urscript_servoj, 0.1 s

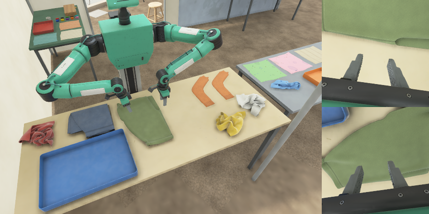R joints 75 46 -91 129 -103 76 -8, 420 -119 950, 0 21 -98, -100 0 0, 50. L joints 103 32 -120 122 88 -65 -3, 448 113 950, -1 0 -100, -100 0 1, 50. Torso joints 689. Base. Camera 1342 -220 1870, -66 23 -72, 35 94 -2
servoj([1.3148, 0.8109, -1.5805, 2.2479, -1.8036, 1.3208, -0.1325]) # right
rq_move(140) # right
servoj([1.7940, 0.5576, -2.0872, 2.1284, 1.5311, -1.1361, -0.0456]) # left
rq_move(139) # left
set_torso([0.689])
set_base([0.000, 0.000, 0.0000])

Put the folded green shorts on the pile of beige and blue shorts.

servoj([1.2968, 0.7928, -1.6128, 2.2444, -1.8524, 1.3425, -0.1094]) # right
servoj([1.7626, 0.5313, -2.1053, 2.1371, 1.4835, -1.1154, 0.0045]) # left
set_base([0.000, 0.000, -0.0001])
